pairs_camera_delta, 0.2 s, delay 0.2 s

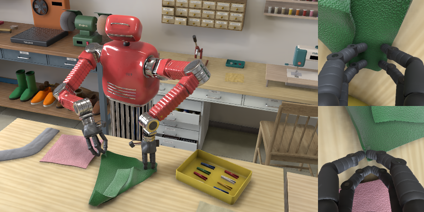R -282 224 1672, 35 93 2, -39 17 -90, 0, tips 17 -18 145, 18 -1 144, -18 4 147, -18 -5 148. L -50 278 1660, -2 87 48, -14 -48 87, 23, tips 18 24 147, 18 -15 148, -18 -15 148, -18 23 147. Camera 1074, 2 -87 -49

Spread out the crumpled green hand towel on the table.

R: position x=+0 y=+0 z=+0 grip=-1 thumb thumb_x=+1 thumb_y=+25 thumb_z=-13 index index_x=+0 index_y=-33 index_z=-26 middle middle_x=+0 middle_y=-40 middle_z=-31 ring ring_x=+0 ring_y=+41 ring_z=-32 | L: position x=+0 y=+3 z=+4 rotation rx=+0.3 ry=+0.0 rz=-0.1 grip=-23 thumb thumb_x=+0 thumb_y=-13 thumb_z=-5 index index_x=+0 index_y=+19 index_z=-9 middle middle_x=+0 middle_y=+20 middle_z=-9 ring ring_x=+0 ring_y=-18 ring_z=-6
